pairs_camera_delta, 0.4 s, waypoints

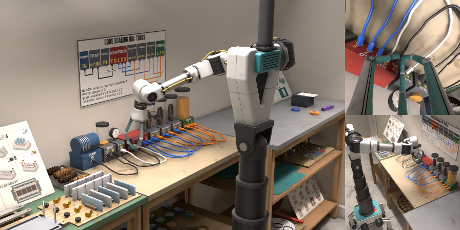R -176 153 2255, -15 92 35, -54 22 -81, 6, tips 0 -16 199, 4 2 200, -7 4 200. Base. Camera 1634, 0 -96 -26

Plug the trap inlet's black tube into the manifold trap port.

position x=+0 y=-1 z=+0 grip=-6 thumb thumb_x=+0 thumb_y=+0 thumb_z=+0 index index_x=-2 index_y=+0 index_z=-1 middle middle_x=+7 middle_y=-4 middle_z=+0 | base forward=+0 left=+0 turn_left=+0.0
